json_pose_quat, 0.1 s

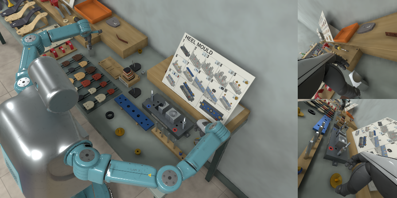R 622 -374 70, 0 0 -100, 51 86 0, 63, tips 15 8 125, 24 85 125, 6 86 125. L 592 538 92, 0 0 -100, -35 -94 0, 72, tips 15 -3 125, 24 -90 126, 6 -90 126. Base. Camera 2 -719 1176, 41 48 -78, 75 -66 -1
{"right": {"position": [0.622, -0.374, 0.070], "rotation": [0.002, -0.266, -0.964, -0.001], "gripper": 0.063, "thumb": [0.015, 0.008, 0.125], "index": [0.024, 0.085, 0.125], "middle": [0.006, 0.086, 0.125]}, "left": {"position": [0.592, 0.538, 0.092], "rotation": [0.002, -0.984, 0.179, 0.000], "gripper": 0.072, "thumb": [0.015, -0.003, 0.125], "index": [0.024, -0.090, 0.126], "middle": [0.006, -0.090, 0.126]}, "base": [0.000, 0.000, 0.000]}

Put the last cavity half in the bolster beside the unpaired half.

{"right": {"position": [0.622, -0.377, 0.064], "rotation": [0.003, -0.260, -0.966, 0.002]}, "left": {"thumb": [0.016, -0.003, 0.125], "index": [0.024, -0.091, 0.126]}}
